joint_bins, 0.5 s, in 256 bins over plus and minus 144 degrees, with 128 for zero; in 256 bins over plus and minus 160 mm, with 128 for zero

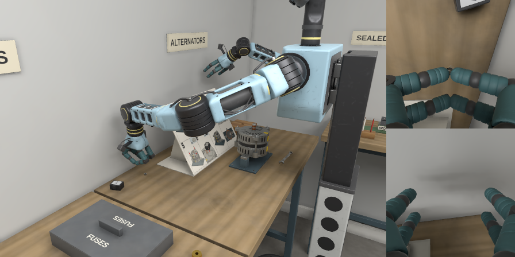R joints 55 63 -42 119 43 -77 141, 586 -300 330, 78 -9 -61, -11 -99 0, 87, tips 19 -52 131, 19 52 131, -19 52 131, -19 -52 131. L joints 58 52 -66 72 -102 75 19, 554 341 66, 8 -13 -99, 100 4 8, 0, tips 19 7 109, 19 -9 109, -19 -6 107, -19 6 107. Torso joints 787. Base. Camera -151 1065 565, 50 -79 -34, -85 -53 0

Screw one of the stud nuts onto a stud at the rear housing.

128 128 128 128 128 128 128 198 128 128 128 128 128 128 128 128 128 128 128 128 130 141 132 158 113 128 156 0 128 128 128 128 128 128 128 128 128 128 128 128 128 128 128 128
